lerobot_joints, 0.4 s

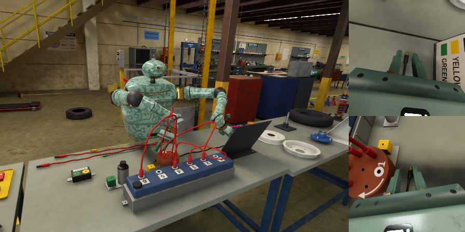R joints 118 4 -122 96 130 -125 23, 515 -133 66, 23 -67 -71, -95 -31 -1, 28. L joints 117 48 -124 102 109 -125 5, 527 424 65, 3 71 -71, 100 -4 0, 25. Torso joints 216. Base. Camera 1465 -624 627, -81 50 -31, 50 86 6
{"right_j1.pos": 118.4, "right_j2.pos": 4.0, "right_j3.pos": -121.8, "right_j4.pos": 95.8, "right_j5.pos": 130.0, "right_j6.pos": -125.4, "right_j7.pos": 23.3, "right_grip.pos": 26, "left_j1.pos": 117.5, "left_j2.pos": 48.2, "left_j3.pos": -123.8, "left_j4.pos": 101.6, "left_j5.pos": 109.5, "left_j6.pos": -124.9, "left_j7.pos": 5.4, "left_grip.pos": 23, "t1.pos": 215.7, "forward.pos": 0.0, "left.pos": 0.0, "turn_left.pos": 0.0}

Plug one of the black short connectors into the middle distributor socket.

{"right_j1.pos": 116.8, "right_j2.pos": 3.9, "right_j3.pos": -122.3, "right_j4.pos": 95.4, "right_j5.pos": 128.4, "right_j6.pos": -124.8, "right_j7.pos": 23.5, "right_grip.pos": 30, "left_j1.pos": 115.3, "left_j2.pos": 47.7, "left_j3.pos": -123.3, "left_j4.pos": 100.2, "left_j5.pos": 107.5, "left_j6.pos": -123.3, "left_j7.pos": 4.6, "left_grip.pos": 23, "t1.pos": 215.6, "forward.pos": 0.0, "left.pos": -0.1, "turn_left.pos": 0.0}
